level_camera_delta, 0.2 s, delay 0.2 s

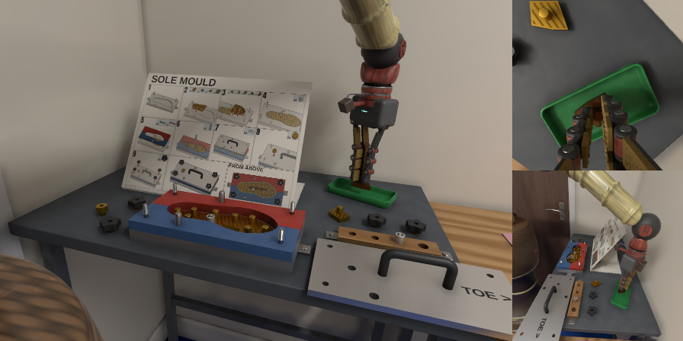R 263 259 694, 0 100 0, -48 0 88, 9. Camera 320, 1 35 94, 100 -3 0

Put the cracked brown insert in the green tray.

R500510499500497500491
